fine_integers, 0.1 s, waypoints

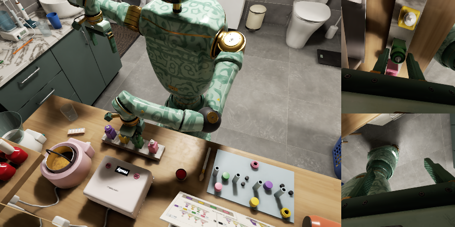R 289 -281 284, 0 0 -100, 0 -100 0, 110. L 519 53 95, 0 1 -100, -97 -25 -1, 39. Base. Camera 792 431 805, -50 -36 -79, -54 84 -4
28890,-28129,28422,31416,3,-21,11000,51895,5329,9461,-24750,19199,43,3860,0,0,0

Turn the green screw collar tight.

28887,-28144,28411,31414,4,-15,11000,51822,5391,9410,-29578,10399,33,3860,-43,41,0
